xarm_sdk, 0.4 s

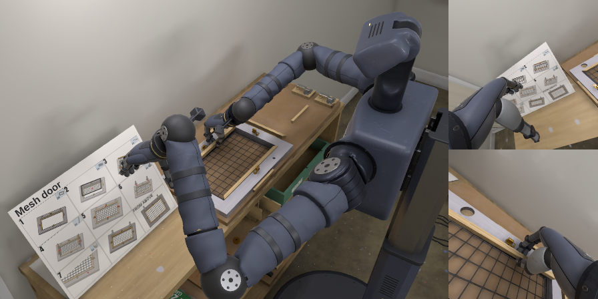R 579 -59 917, 5 -4 -100, 99 -11 5, 7, tips 15 36 124, 24 57 125, 7 58 125, -10 42 56, -22 42 51. L 482 373 1168, 0 0 -100, -100 0 0, 96, tips 15 12 123, 21 -106 124, 4 -106 125, -13 -107 122, -28 -104 102. Base. Camera -81 951 1954, 39 -64 -66, -85 -52 0
right.set_servo_cartesian([579.5, -58.6, 916.7, 177.0, 2.1, 83.7])
right.set_gripper_position(61)
right.move_thumb(15.0, 35.6, 124.1)
right.move_index(24.1, 57.3, 125.5)
right.move_middle(7.0, 57.6, 125.2)
right.move_ring(-10.0, 42.0, 56.2)
right.move_little(-21.9, 42.0, 51.0)
left.set_servo_cartesian([481.5, 373.5, 1168.4, 179.9, 0.0, -89.9])
left.set_gripper_position(850)
left.move_thumb(15.1, 12.0, 123.1)
left.move_index(21.1, -105.7, 124.2)
left.move_middle(4.0, -106.2, 125.3)
left.move_ring(-12.5, -106.9, 121.5)
left.move_little(-28.1, -104.4, 102.2)
base.move(0.0, 0.0, 0.0)

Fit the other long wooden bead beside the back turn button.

right.set_servo_cartesian([580.7, -55.8, 913.5, 176.6, 0.3, 83.6])
right.set_gripper_position(0)
right.move_thumb(16.8, 52.4, 118.0)
right.move_index(22.5, 49.4, 122.5)
right.move_middle(5.8, 49.5, 121.5)
right.move_ring(-10.5, 41.5, 56.8)
right.move_little(-21.5, 42.0, 50.9)
left.set_servo_cartesian([481.5, 373.7, 1168.3, 179.9, 0.0, -89.9])
